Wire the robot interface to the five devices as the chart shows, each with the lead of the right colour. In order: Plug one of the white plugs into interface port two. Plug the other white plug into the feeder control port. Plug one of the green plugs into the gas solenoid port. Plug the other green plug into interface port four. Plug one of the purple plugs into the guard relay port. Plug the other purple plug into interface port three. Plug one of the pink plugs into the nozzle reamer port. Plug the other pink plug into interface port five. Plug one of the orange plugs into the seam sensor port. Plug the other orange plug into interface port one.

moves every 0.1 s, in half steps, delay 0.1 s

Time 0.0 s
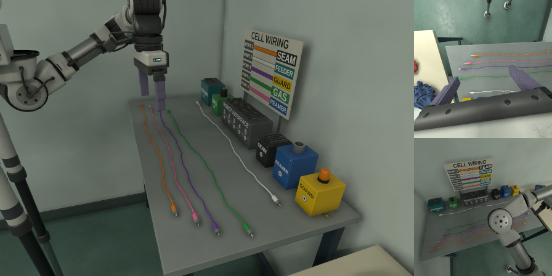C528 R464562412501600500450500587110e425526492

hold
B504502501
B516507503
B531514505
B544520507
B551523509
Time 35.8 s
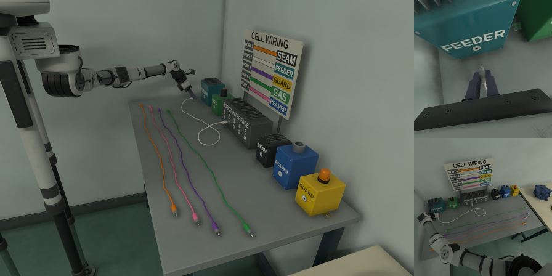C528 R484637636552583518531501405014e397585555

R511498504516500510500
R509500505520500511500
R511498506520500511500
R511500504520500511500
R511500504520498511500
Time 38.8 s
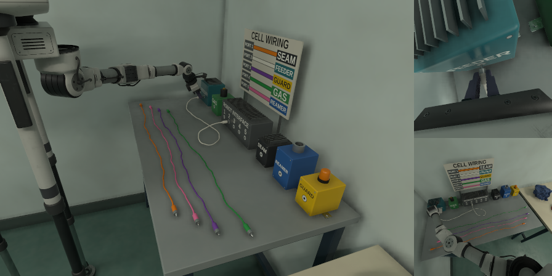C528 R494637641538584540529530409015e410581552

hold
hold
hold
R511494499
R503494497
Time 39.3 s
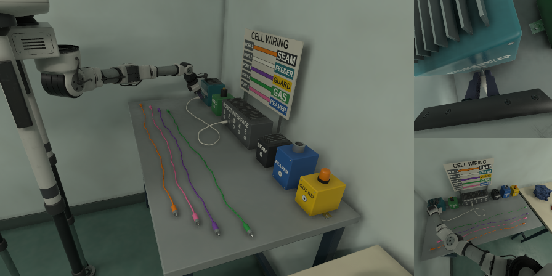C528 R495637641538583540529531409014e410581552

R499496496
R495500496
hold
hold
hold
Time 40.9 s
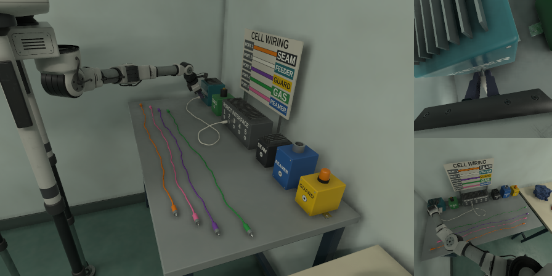C528 R496637641539583540529531409014e410581552

R501500498
R499500497
R497498497
hold
hold
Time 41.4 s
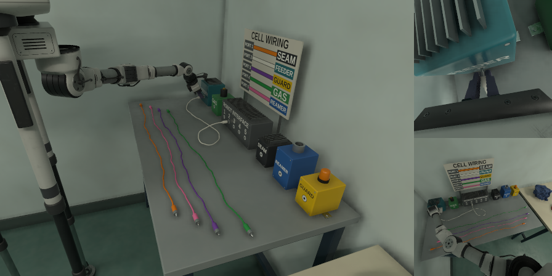C528 R495637641540582541529531410014e407581553

hold
R491498495
R480498491
R473498491
R477500494
R487502496
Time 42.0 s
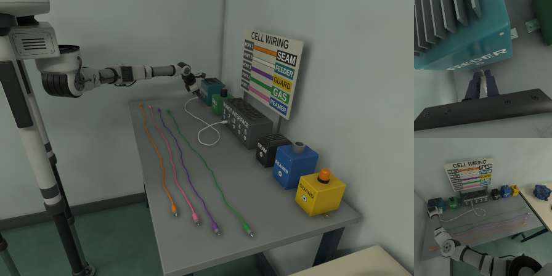C528 R492636639540582541529531410014e400582555

hold
hold
hold
hold
R491498497493500502500
R481498494487500502500
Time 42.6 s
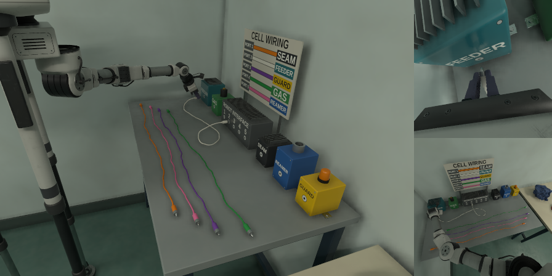C528 R490637639540583540529530409014e399582555

R473496493482500502500
R470498490480502502500
R468496489478502503500
R466498488476502502500
R468500489476502502500
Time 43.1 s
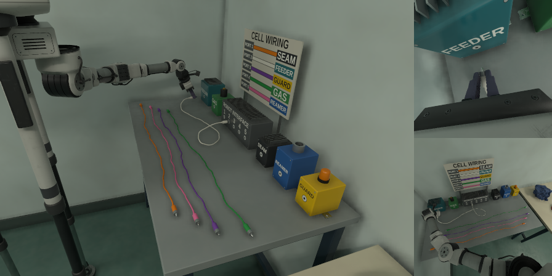C528 R482636636538589524528514405014e398581556

R468504489478502503500
R473508491482502504500
R477514492486500504500
R487524494491500503500
R492532497
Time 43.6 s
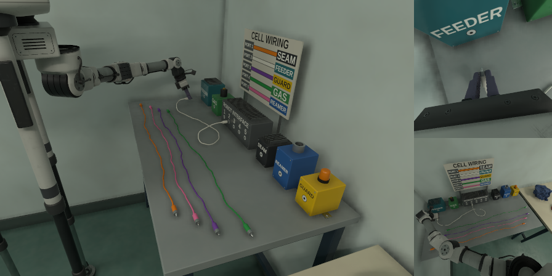C528 R476639634536593511527501404014e401580555

R498532499
R498530499500500500520
R500518500
hold
hold
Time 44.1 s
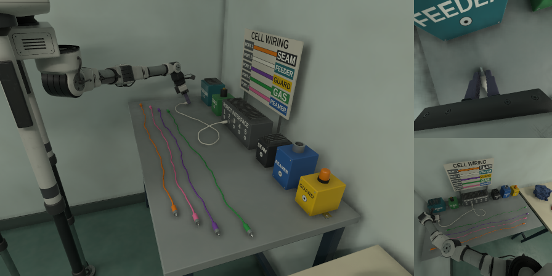C528 R476645634536593510527500404029e403582554

hold
hold
hold
hold
R500480500
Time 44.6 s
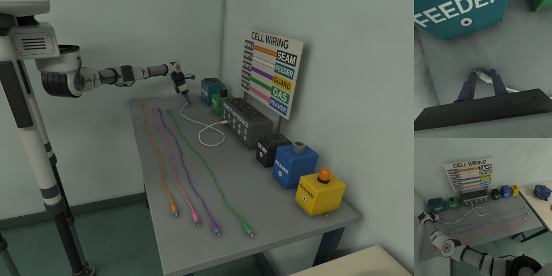C528 R476645634536593510527500404034e403582554

R498458499
R486444497503500491500
R473448493505502479500
R457464490507502467500
R454478487509502461500
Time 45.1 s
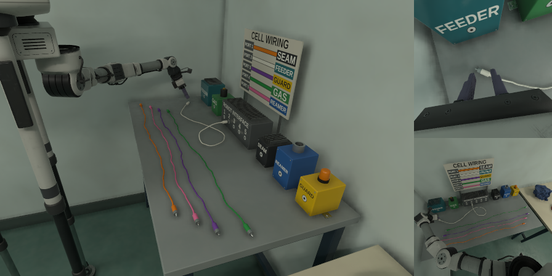C528 R471634633547587513526500403034e384583557

R450492485509500461500
R456494485510502463500
R466496488508502471500
R477498492505502480500
R489500496501500490500
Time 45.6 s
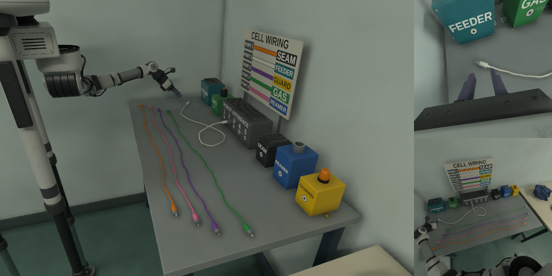C528 R461632630568571518525500403034e361597551

hold
hold
R499500502
hold
hold
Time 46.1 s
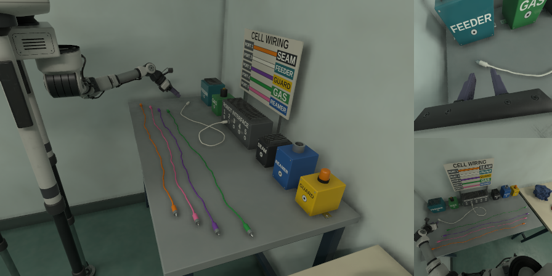C528 R461633630570570518525500403034e361598551

hold
R503500499500494500500
R505500497500486500500
R509502499500476500500
R513502498500470500500
R516502497500466500500
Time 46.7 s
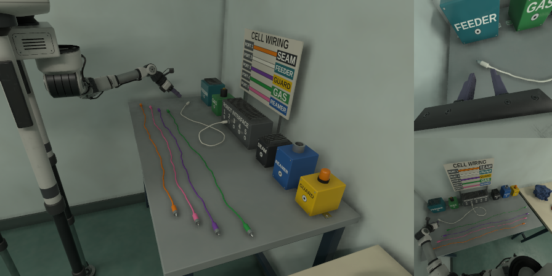C528 R462633630566570528539500408034e359598550

R514500496500464500500
R513500498500464500500
R513500498500464500500
R514502496499464502500
R514502496499464502500
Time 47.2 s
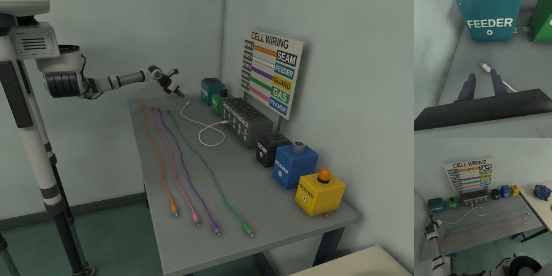C528 R466633629554570547565500424034e359598550

R515502499500464500500
R515502499500464500500
R515502499500464500500
R515504501500464500500
R514508503500464500500
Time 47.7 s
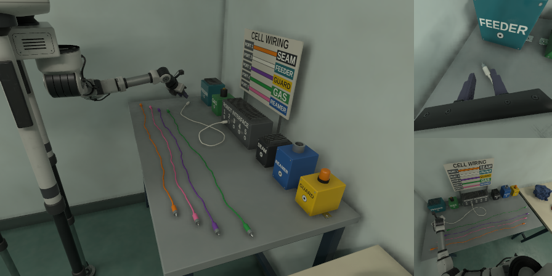C528 R470633629537570561585500448034e367600551

R513512506500468500500
R516522516500474500500
R515532524500480500500
R513538523
R508536515
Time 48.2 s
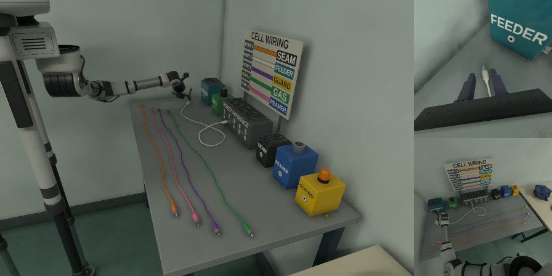C528 R473639633524570567594500466034e378602551

R502534507
R501530503
R500520500
R500508500
hold
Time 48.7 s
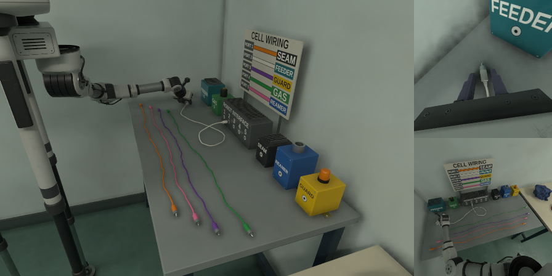C528 R474645634524570568594500466034e379604550

R500500500500500500466
R500500500
hold
hold
hold
hold
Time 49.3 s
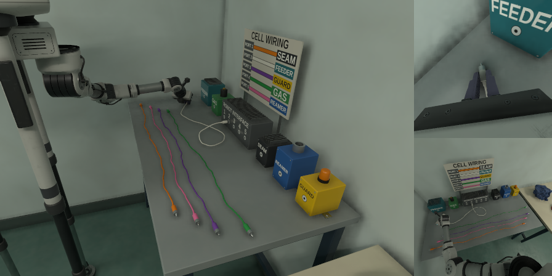C528 R474645634524570567594500466014e379604550

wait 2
R500480500
R500458500500504500500
R500436500500514500500
R502432501500526500500
R504448501500534500500
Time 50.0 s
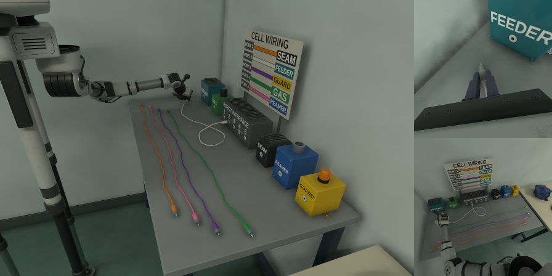C528 R474637634528570566592500460014e376600552

R506474502500540500500
R506494502500542500500
R506500502501542498500
R506506500501540498500
R506508502501540498500
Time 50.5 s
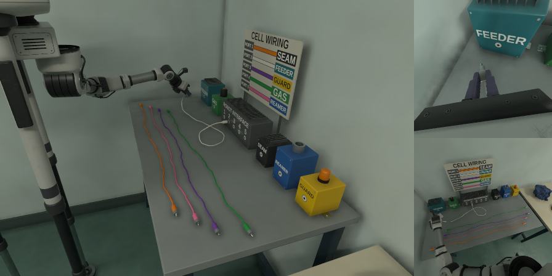C528 R475632634549569553573500432014e370597553

R508510503500542500500
R511508504500540500500
R516508503500536500500
R518508504500530500500
R527510509500526500500
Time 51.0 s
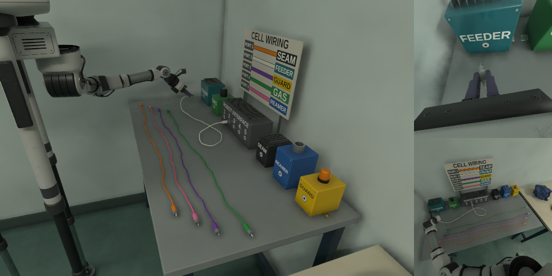C528 R478634635564570534547500412014e374596553

R537510515502524501500
R544510515502518501500
R540510513502512501500
R525506508
hold
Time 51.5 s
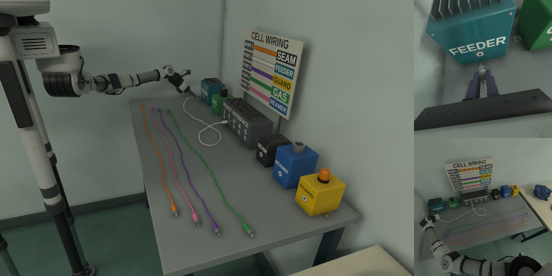C528 R487637638568569523532500405014e390593554

hold
hold
hold
hold
hold
R513502504
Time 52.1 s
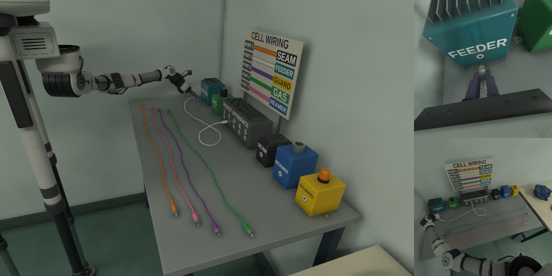C528 R487637638568569523532500405014e389593554

R525506508
R529504508
R523502508500500500500
R518498508
R518500508
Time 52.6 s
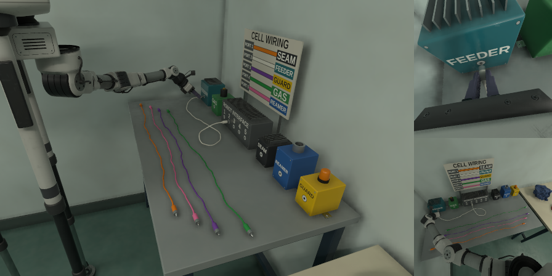C528 R493637640568570523532500405014e399590553

R520500509
R522500510
R521500507
hold
hold
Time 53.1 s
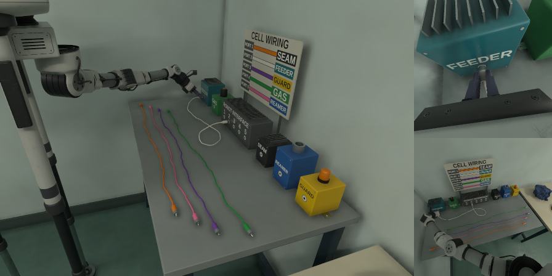C528 R494637640567571522531500405014e405587552

R508500503
R502500501
R498500499
R498500499
R499500497
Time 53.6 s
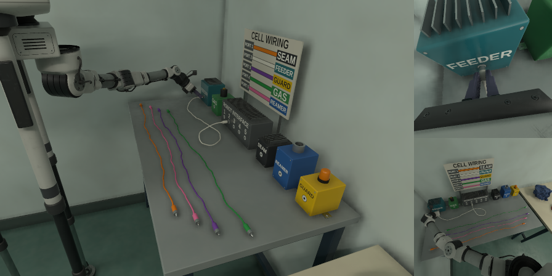C528 R494637640568570523532500405014e402589553

hold
hold
R498500499500502500518
hold
hold
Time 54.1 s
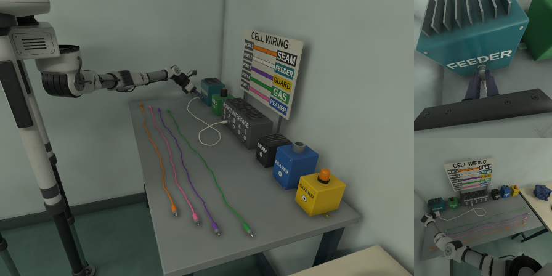C528 R494637640568569523532500405014e402589553

hold
hold
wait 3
R500500500500500500468
hold
hold
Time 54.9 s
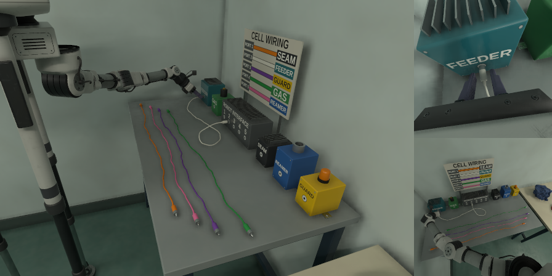C528 R494637640568569523532500405032e401589553

hold
hold
hold
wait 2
R504500501
R509498503
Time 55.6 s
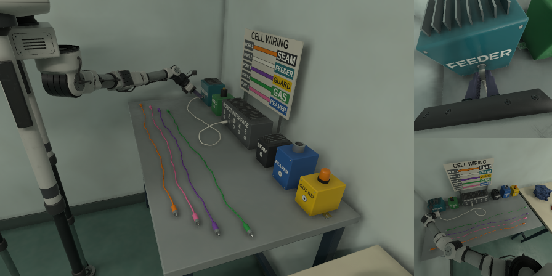C528 R494637640568569523531500405014e402589553

R513498504
R517498506
R519498506501498496500
hold
hold
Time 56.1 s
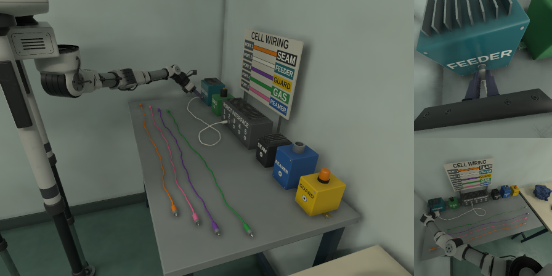C528 R494637640567571521531499405014e405587552

R509500503
R502500501
R499500497
R497500497
hold
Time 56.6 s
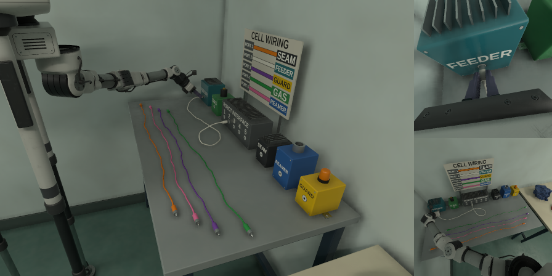C528 R494637640568569523532500405014e401590553

hold
R503498499499500502500
R508498501499498504500
R511498504498498506500
R515500505499496504500
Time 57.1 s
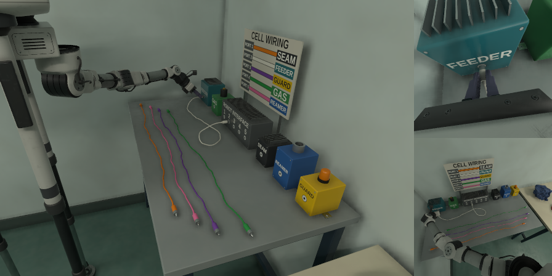C528 R494637640566571523533500406014e403588553

R515500505499496502500
hold
hold
hold
R508500503
R502500501
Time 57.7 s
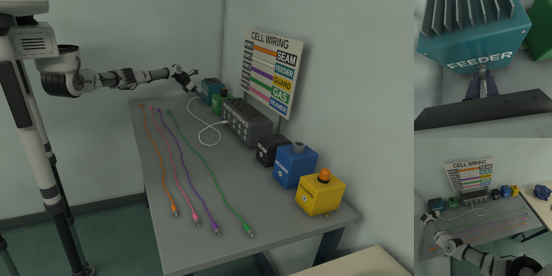C528 R494637640564573523534499406014e404587553

R498500499
R496500499
hold
hold
R499500497500502500518
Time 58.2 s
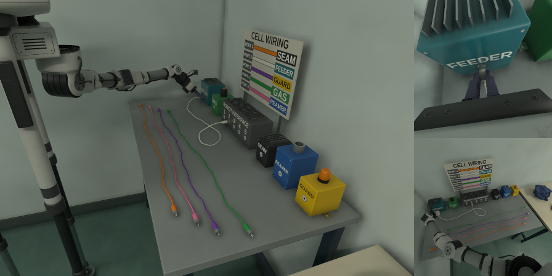C528 R494637640565572524535500406014e401588553

hold
hold
R496500499
hold
hold
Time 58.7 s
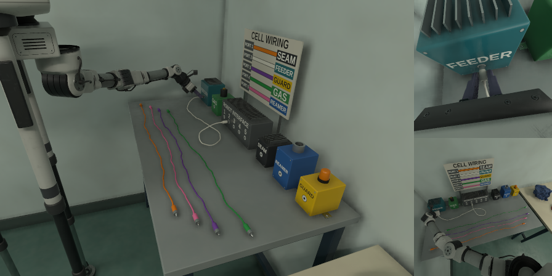C528 R494637640565572524534500406032e401588553

hold
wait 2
R492482497
R483464494
R460448487500498500500
R443448474500494500500
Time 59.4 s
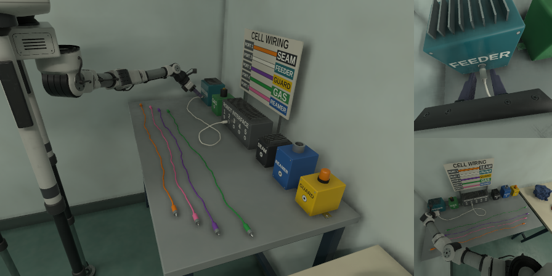C528 R491632639565572524534500406032e393588555

R438460464500482500500
R446476454498470499500
R458492450498462499500
R465498452498460499500
R472502457498460499500
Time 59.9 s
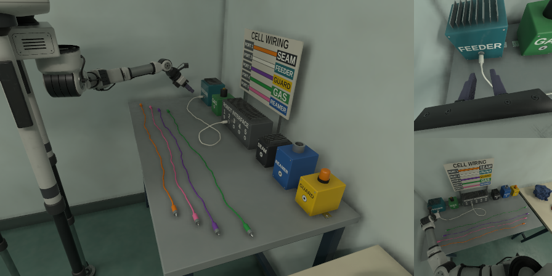C528 R478625630559572538554500416032e368589555

R474502459500460500500
R475504460500460500500
R476504458500460500500
R475504460500460500500
R475504460500460500500
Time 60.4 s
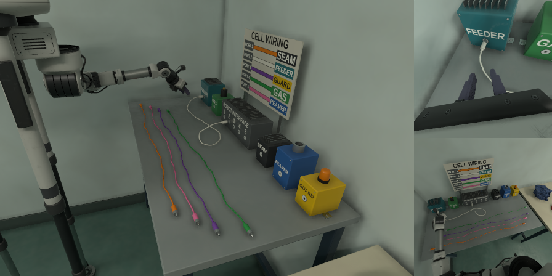C528 R471626619543571556579500439032e362593553

R475506460500460500500
R474506459500460500500
R474506459500460500500
R474508458500460500500
R476510458500460500500e522504503
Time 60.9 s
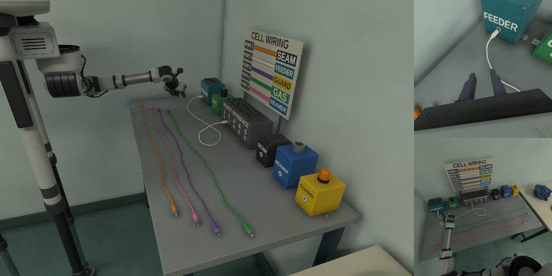C528 R465627609522570568595499470032e363597552

R474510458499458502503e524486510
R474512459499458502500e525474515
R474512458501460503500e527472513
R474514458501460503500e530474512
R474516458499460502500e532476511
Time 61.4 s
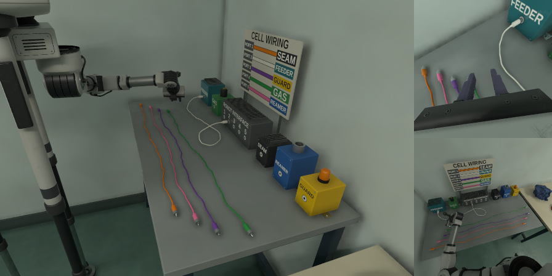C528 R458629599497570572600500504035e369593554

R475516460499462502500e530478510
R479514463499464502500e531480508
R482510471500472500500e525482506
R487508481500480500500e518488504
R493504489e506494502
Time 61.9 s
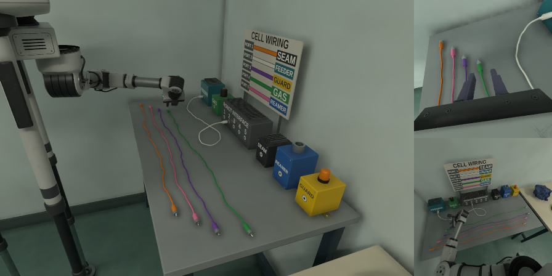C528 R453633590477569568594499533035e376588556

hold
R500500500
hold
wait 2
R492510516e495488503
R487520532e494470506
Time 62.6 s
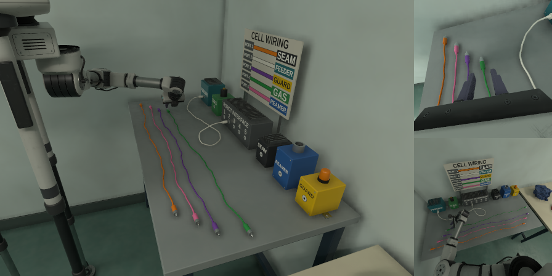C528 R452633589475569568594500535035e376587556

R480530548498498499500e489454509
R479534550498498499500e495450509
R482534540e500460506
R490534524e501484503
R495532509
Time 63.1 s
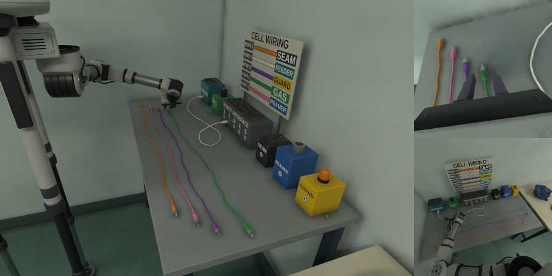C528 R448640600474569567593500536035e375578558

R497530501
R500518500
hold
hold
R500500500500500500465
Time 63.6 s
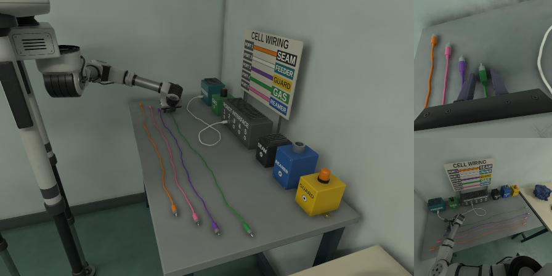C528 R447645601474570567593500536035e375580558

hold
hold
hold
hold
hold
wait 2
